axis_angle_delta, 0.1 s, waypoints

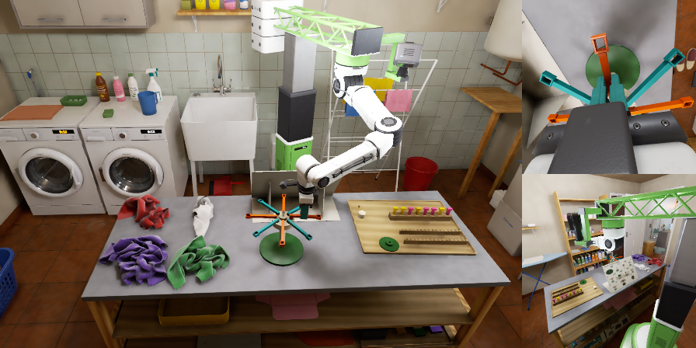R 651 -406 202, 0 0 -100, 87 -50 0, 9. Base. Camera 1477 -1005 1074, -74 37 -56, 44 90 0

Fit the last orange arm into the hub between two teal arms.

position: -0.1 0.0 -0.5; rotation: -0.06 -0.05 -1.00 0.7; gripper: 0.0
base: 0.0 0.0 0.0
